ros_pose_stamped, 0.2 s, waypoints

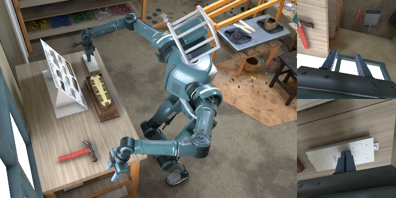R 438 -581 35, 0 0 -100, -1 -100 0, 3. L 591 352 201, 34 -1 -94, 2 100 0, 51. Base. Camera 762 949 1476, -30 -57 -77, -91 40 7
right_pose: {position: {x: 0.4384, y: -0.5810, z: 0.0350}, orientation: {x: -1.000, y: 0.003, z: 0.002, w: 0.001}}
right_gripper: {position: 0.0028}
left_pose: {position: {x: 0.5912, y: 0.3517, z: 0.2010}, orientation: {x: 0.009, y: 0.985, z: -0.004, w: 0.174}}
left_gripper: {position: 0.0505}
base: {forward: 0.0000, left: 0.0000, turn_left: 0.000}

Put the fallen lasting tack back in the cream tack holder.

right_pose: {position: {x: 0.4383, y: -0.5811, z: 0.0341}, orientation: {x: -1.000, y: 0.003, z: 0.003, w: 0.002}}
right_gripper: {position: 0.0144}
left_pose: {position: {x: 0.5913, y: 0.3515, z: 0.2010}, orientation: {x: 0.010, y: 0.985, z: -0.003, w: 0.174}}
base: {forward: 0.0000, left: -0.0001, turn_left: 0.000}
